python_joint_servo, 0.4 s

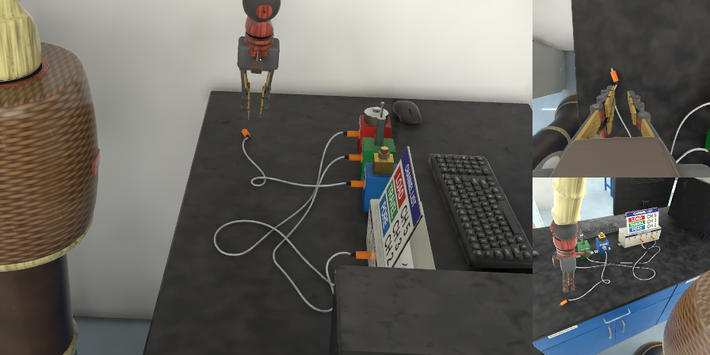R joints -37 47 20 90 29 21 -81, 494 410 96, -4 18 -98, 100 3 -4, 25. Torso joints 403. Base. Camera 544 -1491 964, -1 87 -48, 100 2 2
arm.servo_j([-0.646, 0.823, 0.347, 1.563, 0.499, 0.364, -1.413])
arm.gripper.move(0.025)
torso.move(0.403)
base.move(0.000, 0.000, 0.000)

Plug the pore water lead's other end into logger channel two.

arm.servo_j([-0.782, 0.958, 0.255, 1.499, -0.005, 0.420, -0.885])
